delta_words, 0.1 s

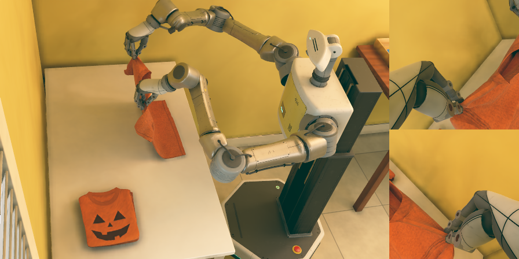R -102 1258 1582, -15 99 -8, -86 -16 -48, 0, tips 17 42 134, 26 52 135, 8 51 135, -11 52 132. L -40 1257 1302, -16 99 2, 97 17 -15, 0, tips 17 -42 135, 26 -54 136, 4 -51 135, -11 -51 132. Base. Camera 2365, 9 72 68, 99 -12 0

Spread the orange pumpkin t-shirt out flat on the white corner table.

R right 27 up 38 away 6 tipnear 1 ccw 3t505537480i493479489m497489494r500501500 L right 27 up 37 away 7 cw 2t506461479i493523488m501511494r500499500 B500500500
